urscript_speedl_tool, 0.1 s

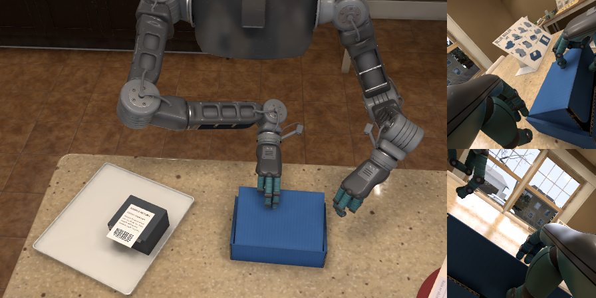R 105 1028 771, -4 89 -46, -9 -46 -88, 49, tips 15 14 125, 24 77 126, 6 79 125, -10 41 65. L 282 988 711, -14 98 -14, 75 20 63, 20, tips 15 -30 124, 24 -64 125, 6 -65 125, -10 -40 66. Base. Camera 1150, -1 74 68, 100 2 0

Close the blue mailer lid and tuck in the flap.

speedl(in_tool([-0.002, -0.044, 0.037, -0.47, 0.01, 0.00]), a=5) # right
rq_move(132) # right
set_thumb([0.000, 0.000, 0.000]) # right
set_index([0.000, 0.000, 0.000]) # right
set_middle([0.000, 0.000, 0.000]) # right
set_ring([0.000, 0.000, 0.000]) # right
speedl(in_tool([-0.009, -0.025, 0.017, -0.53, -0.01, -0.19]), a=5) # left
rq_move(202) # left
set_thumb([0.000, 0.000, 0.000]) # left
set_index([0.000, 0.000, 0.000]) # left
set_middle([0.000, 0.000, 0.000]) # left
set_ring([0.000, 0.000, 0.000]) # left
set_base([0.000, 0.000, 0.00])
